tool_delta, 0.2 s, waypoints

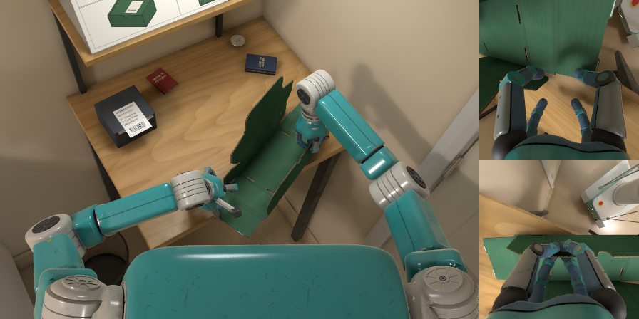R 256 1118 692, 14 99 -9, -98 12 -18, 1, tips 0 -6 122, 6 0 122, 0 9 122, -9 0 122. L 13 1134 556, 27 87 41, 24 35 -90, 62, tips 0 38 123, 38 0 123, 0 -38 123, -38 0 123. Base. Camera 2031, 5 87 50, 100 -6 0

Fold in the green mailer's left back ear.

R499501502499500500499t501524481i469500474m501467470r531500474 L519496511504503500501t500500500i499500500m500500500r500500500 B500500500
